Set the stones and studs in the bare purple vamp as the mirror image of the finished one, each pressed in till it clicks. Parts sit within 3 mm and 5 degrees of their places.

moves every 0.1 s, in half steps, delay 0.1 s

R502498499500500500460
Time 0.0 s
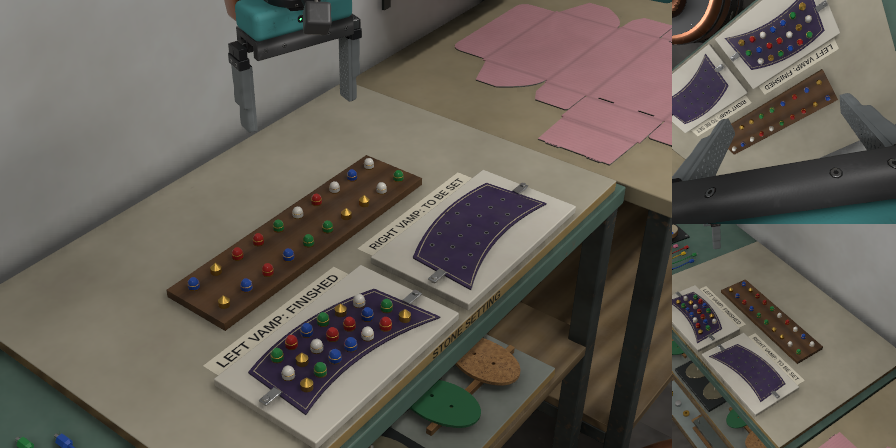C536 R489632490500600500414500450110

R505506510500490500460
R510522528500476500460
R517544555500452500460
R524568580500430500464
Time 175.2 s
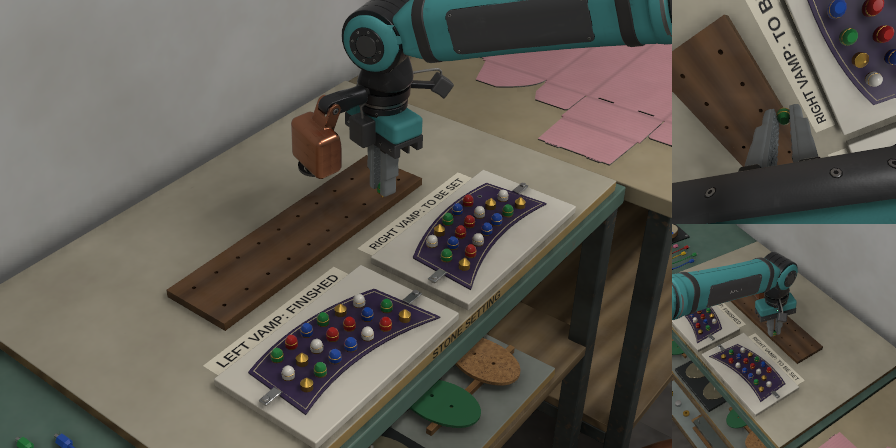C536 R516693543499600500557500418014

R657502533
R638506527
R610508523
R571508513
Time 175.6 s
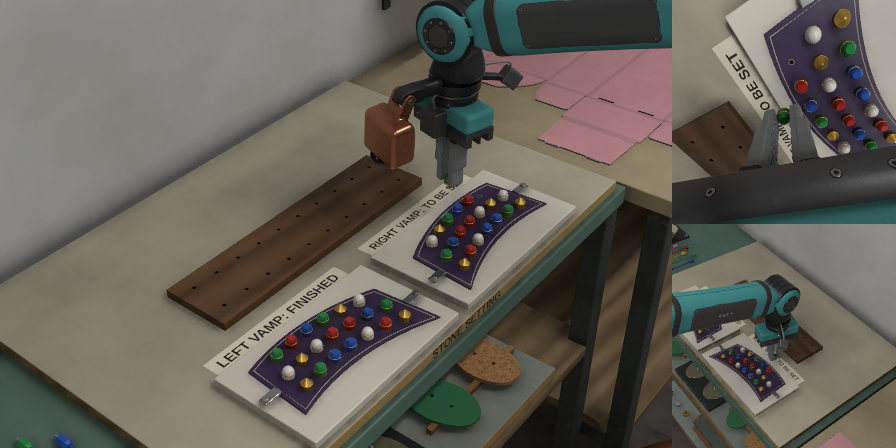C536 R539694548499600500557500418014

hold
R516500503
hold
hold
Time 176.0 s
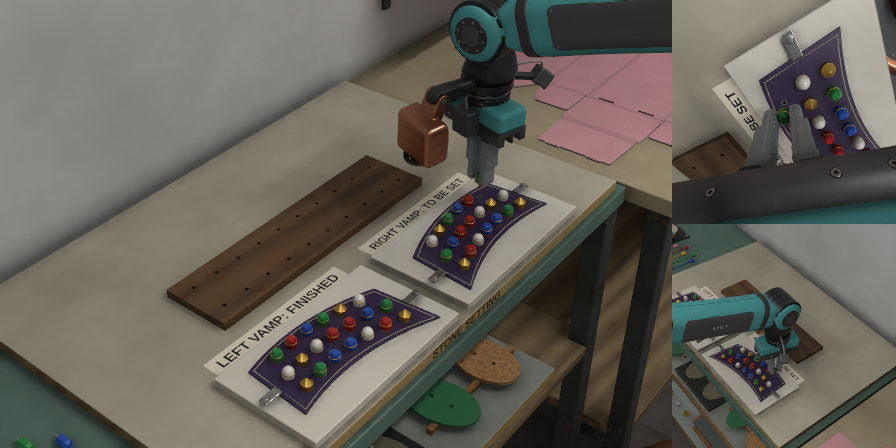C536 R548695550500600500557500418014

hold
R502512499
R502524499
R502532499
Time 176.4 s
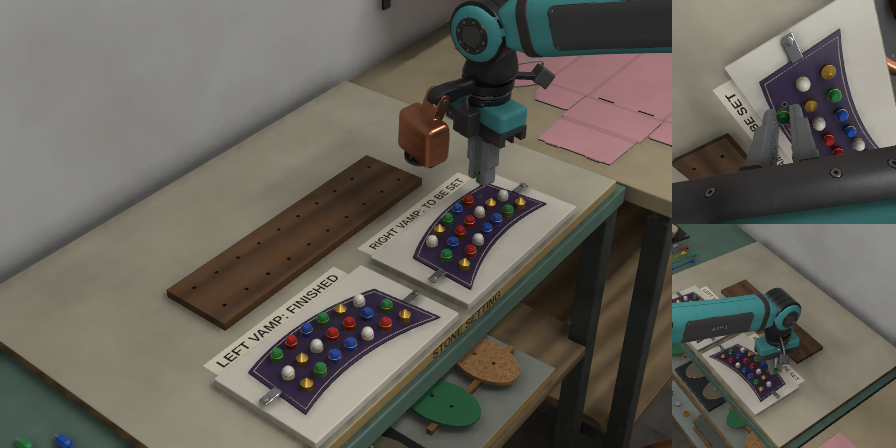C536 R548696550500600500557500418014

R501530498
R501524498
R501516498
hold
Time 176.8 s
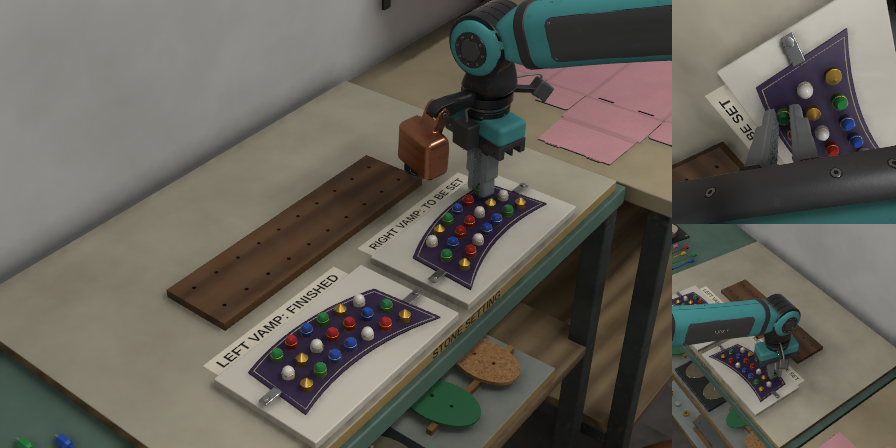C536 R548701550500600500557500418014

R502504499
hold
hold
R502502499500500500510
R502502499500500500505
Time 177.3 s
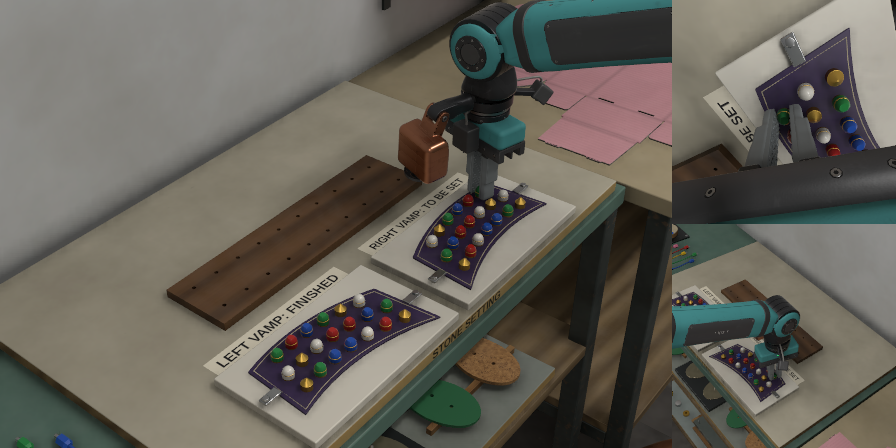C536 R548701550500600500557500418014

hold
hold
R501488498
R500474500
R500466500
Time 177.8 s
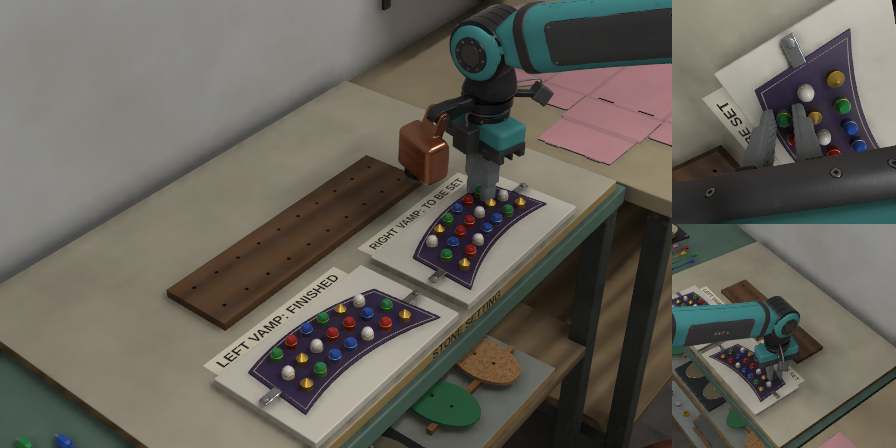C536 R548701550500600500557500418019

R502468501
R502476501
R502486499
hold
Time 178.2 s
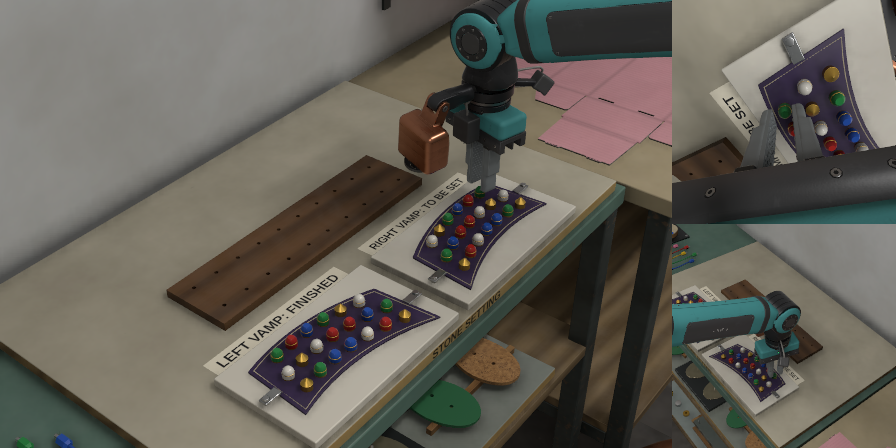C536 R548697550500600500557500418019

hold
R501498498500500500482
hold
hold
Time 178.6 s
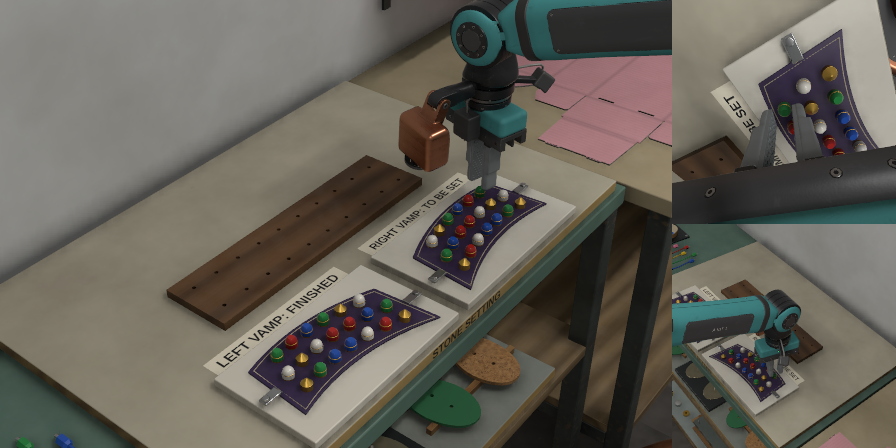C536 R548697550500600500557500418017

hold
R502504499
R502512499
R502524499
